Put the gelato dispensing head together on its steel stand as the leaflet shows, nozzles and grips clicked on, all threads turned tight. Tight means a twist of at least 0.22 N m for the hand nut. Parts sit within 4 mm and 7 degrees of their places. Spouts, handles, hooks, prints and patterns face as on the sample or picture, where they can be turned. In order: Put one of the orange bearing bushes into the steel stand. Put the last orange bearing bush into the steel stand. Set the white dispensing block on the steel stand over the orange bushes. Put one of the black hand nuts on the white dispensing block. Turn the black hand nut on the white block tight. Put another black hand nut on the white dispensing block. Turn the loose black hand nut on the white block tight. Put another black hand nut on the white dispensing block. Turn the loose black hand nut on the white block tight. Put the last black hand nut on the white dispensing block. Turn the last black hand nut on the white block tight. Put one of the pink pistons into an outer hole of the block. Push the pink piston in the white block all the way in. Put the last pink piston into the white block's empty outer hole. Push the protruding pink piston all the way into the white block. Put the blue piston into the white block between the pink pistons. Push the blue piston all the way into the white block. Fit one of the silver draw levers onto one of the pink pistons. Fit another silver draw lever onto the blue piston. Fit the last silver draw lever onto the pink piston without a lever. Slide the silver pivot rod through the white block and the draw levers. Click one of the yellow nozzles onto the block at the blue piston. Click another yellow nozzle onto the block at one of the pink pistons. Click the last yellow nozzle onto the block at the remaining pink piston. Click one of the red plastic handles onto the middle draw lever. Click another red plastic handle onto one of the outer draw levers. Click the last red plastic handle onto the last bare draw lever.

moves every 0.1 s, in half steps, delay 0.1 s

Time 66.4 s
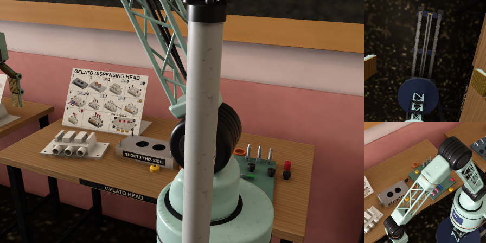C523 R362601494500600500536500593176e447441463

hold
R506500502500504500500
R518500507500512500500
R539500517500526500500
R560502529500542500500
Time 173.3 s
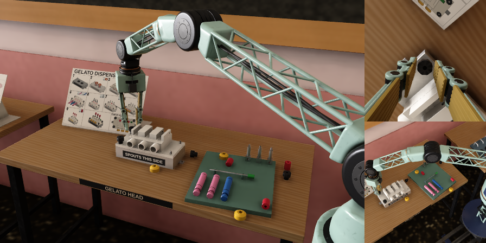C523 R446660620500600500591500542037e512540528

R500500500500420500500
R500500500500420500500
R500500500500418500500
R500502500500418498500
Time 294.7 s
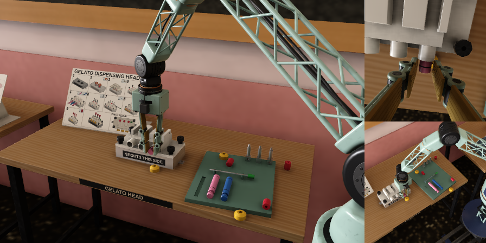C523 R472663568500600501593500462031e522491505

R495500488
R490500477
R488500473
R490500475
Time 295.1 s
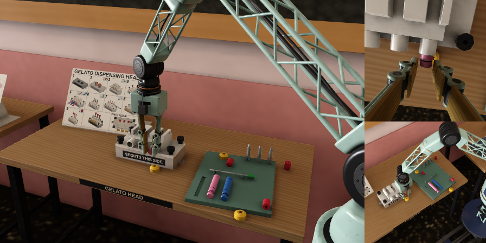C523 R470663564500600501593500462031e520490503

R493500481
R497500490
R498500494
hold
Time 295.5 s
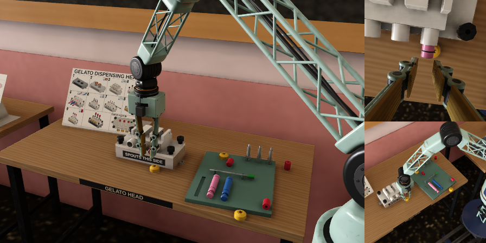C523 R469663561500600501593500462031e519489501

R500500500498500500482
hold
hold
hold
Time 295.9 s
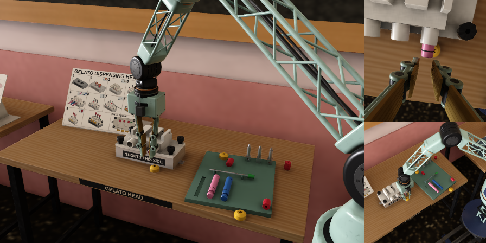C523 R469663561500600500593500462013e519489502

hold
hold
R502500502
R503500510
R507500517
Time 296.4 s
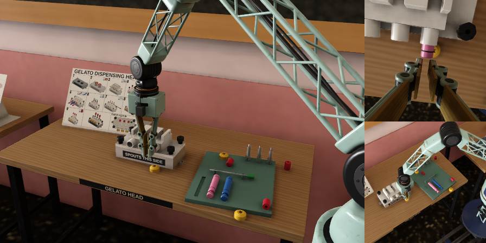C523 R469663562500600500593500462013e520490502

R508502521
R510502525
R512500529
R512500529
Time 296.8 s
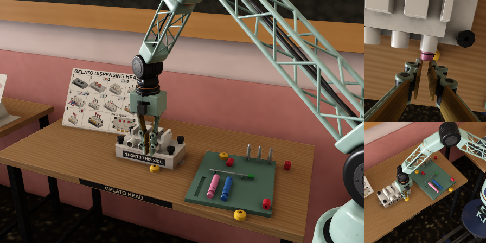C523 R471663566500600499593499463013e521491504

R510500527
R508502521
hold
hold
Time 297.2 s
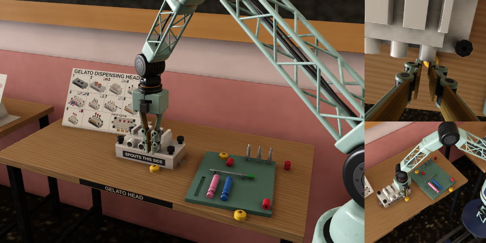C523 R472663568500600499593499462013e522492506

R504490504
R502476500
R502460494502494500500
R505450488502486500500
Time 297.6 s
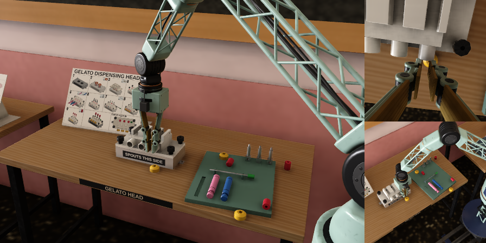C523 R472658568500600500593500464013e523489504

R519468483502468500500
R533490482500450500503
R545502483500438498500
R547502483500432498504
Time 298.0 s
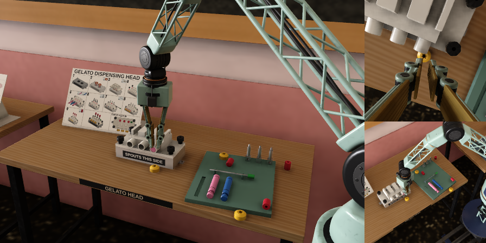C523 R479655564500600501600500497013e528482501

R546500481498430498500
R547504483498430498500
R549504484498432498500
R550502482500432498503
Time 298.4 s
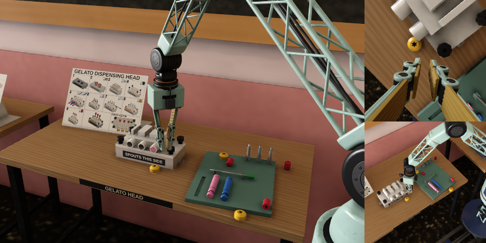C523 R489655561500600501588500548017e533478501

R547502484500430498500
R547504483498430498500
R549502484498432498500
R547502484498432498503
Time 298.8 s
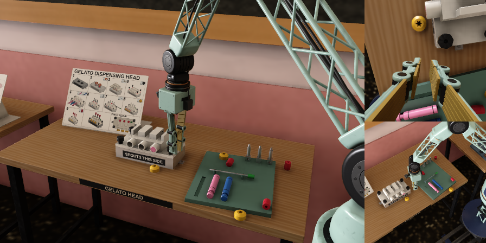C523 R500656557499600501552500586020e538474500

R546502481500430498500
R547504483500430498500
R549504484498432498500
R549502484498432498504
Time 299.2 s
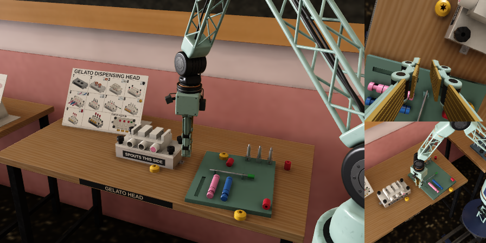C523 R510656553499600501502499600023e543471500

R547504483500432498500
R550502482500430498500
R547502484500430498500
R547502483498432498500
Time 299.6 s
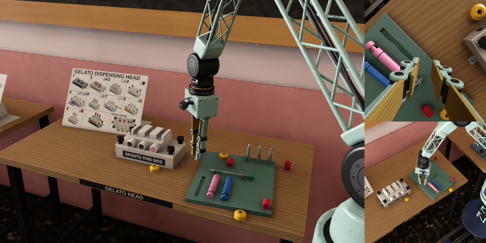C523 R520657550499600501451499587027e549468500

R547502483498432498500
R547504484500430498504
R548504482500432498500
R545506485500436498500
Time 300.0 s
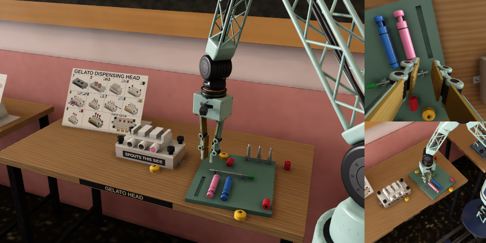C523 R531658546499600501414499551031e554466500

R535520489498450498500
R523534492498468498500
R510536497
R502528500500496498500
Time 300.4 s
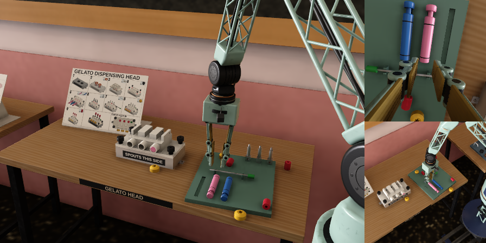C523 R536664544499600500404499527031e556469504

R498514500
hold
hold
R500500500
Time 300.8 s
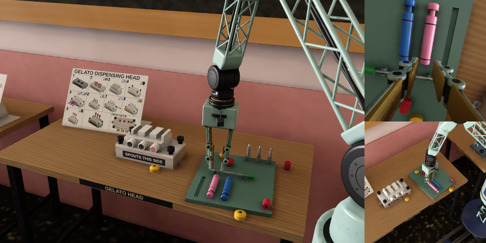C523 R536665544500600500404500526031e555471506

hold
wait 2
R500502500
hold
hold
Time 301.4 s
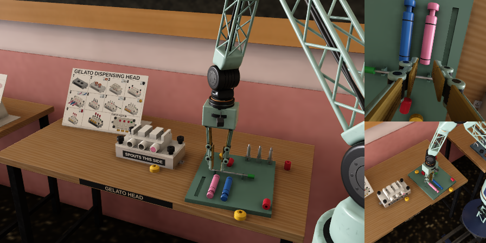C523 R536666544500600500404500527031e554471506

hold
R500510500
R500524500
R500540502
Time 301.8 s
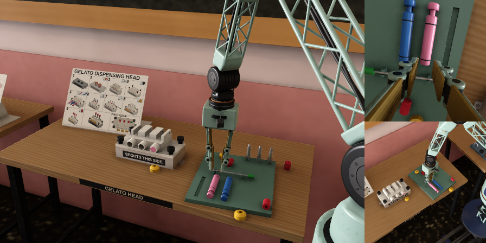C523 R536668544500600500404500527031e554473507

R502546502
R502540500
R500526500
hold
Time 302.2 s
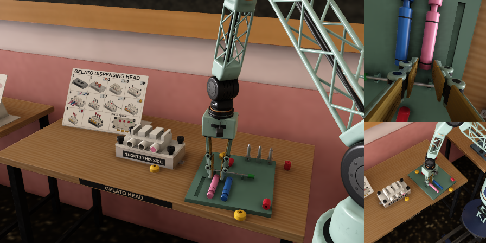C523 R536676544500600500404500527031e551479513

hold
hold
R500500500500500500485
hold
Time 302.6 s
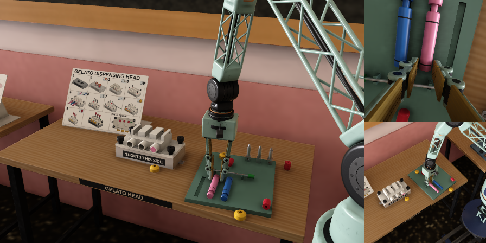C523 R536677544500600500404500527031e551479513

hold
hold
hold
hold
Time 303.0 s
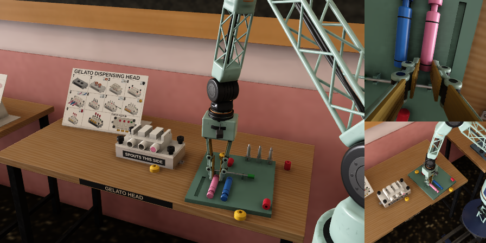C523 R536677544500600500404500527022e551479513

hold
R500500500500500500492
hold
hold
hold
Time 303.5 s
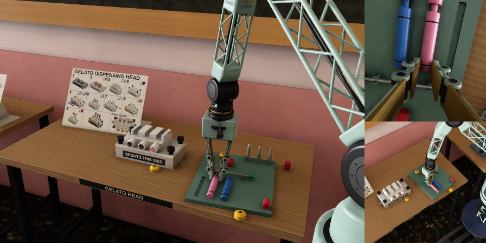C523 R536677544500600500404500527022e551479513

hold
R500486500
R498472500500502500500
R490462499500510500500
R478464500500520500500
R456472501500540500500
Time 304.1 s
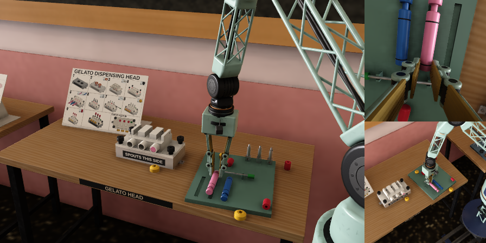C523 R535671544500600501405500532022e552474508

R436484499498556500500
R424492500498564500500
R424492500500568500500
R424490498500568502500
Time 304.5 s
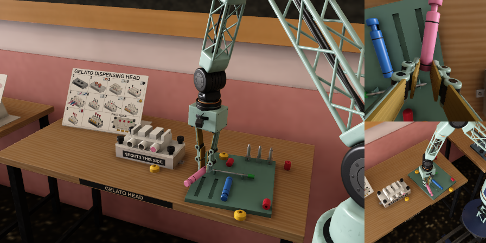C523 R521667544501600500427501568022e543474503

R424490498500568504500
R424490500500568504500
R424488500500570502500
R422488500500570502500
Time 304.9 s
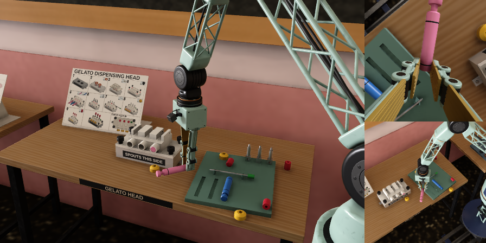C523 R505665544501600500471501596022e534476499

R420488502502570502500
R420490502502572502500
R418490500500572502500
R420490500500572504500
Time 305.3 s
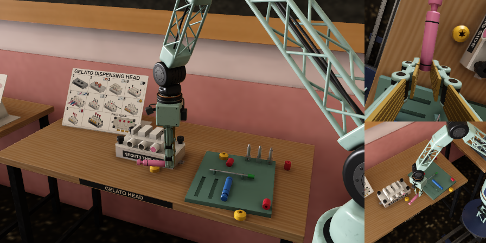C523 R487662544502600500524500597022e525479495

R420490500502572504500
R420488500502572504500
R420488500502572502500
R420490500500572502500
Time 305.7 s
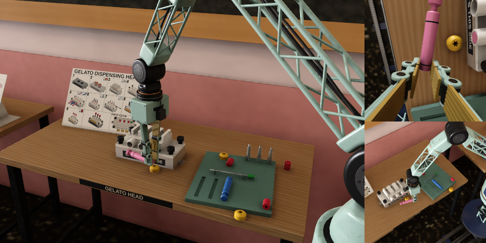C523 R472660544501600500566499575022e519481493

R420490500500572504500
R420490500502570504500
R420488500502572504500
R420490500502572502500
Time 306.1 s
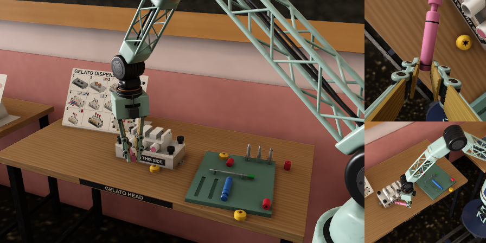C523 R452658544501600499597499523022e509487490

R420490502502570502500
R430496503502562502500
R446504504502550504500
R469518510502532504500
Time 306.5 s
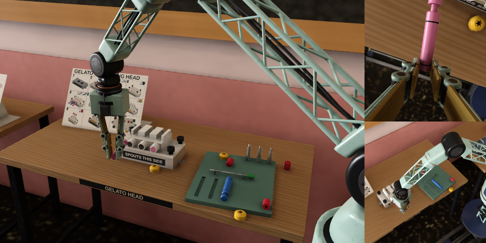C523 R436656545502600499596498474022e501494488

R491536519502514504500
R506536525500504504500
R512518525
R509504517
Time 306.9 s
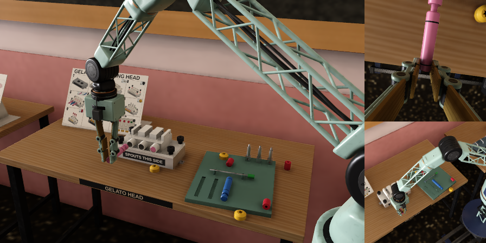C523 R434662549500600499593499463022e501499492

R503502508502500500500
hold
R500498498502500498500
hold
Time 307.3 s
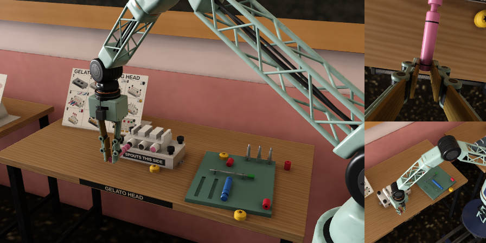C523 R435663550500600500593500463022e501499493

hold
R502500504
R503500508
R505498510
